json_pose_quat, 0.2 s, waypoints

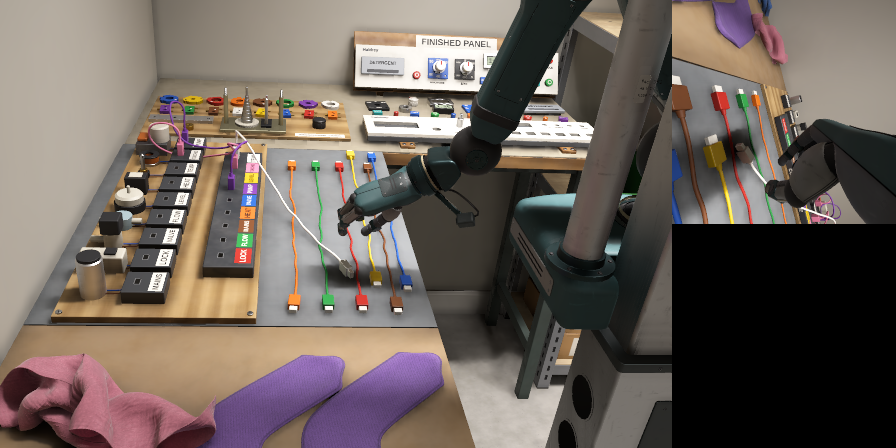R 162 445 69, 43 29 -85, -30 94 17, 14, tips 15 27 124, 15 67 125, 6 44 74. Base. Camera -769 576 608, 87 -9 -49, -7 -100 6
{"arm": {"position": [0.162, 0.445, 0.069], "rotation": [0.243, -0.126, 0.954, 0.119], "gripper": 0.014, "thumb": [0.015, 0.027, 0.124], "index": [0.015, 0.067, 0.125], "middle": [0.006, 0.044, 0.074]}, "base": [0.000, 0.000, 0.000]}

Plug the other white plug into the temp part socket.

{"arm": {"position": [0.139, 0.457, 0.067], "rotation": [0.244, -0.153, 0.949, 0.128], "gripper": 0.013, "thumb": [0.016, 0.026, 0.124], "index": [0.015, 0.066, 0.125]}}
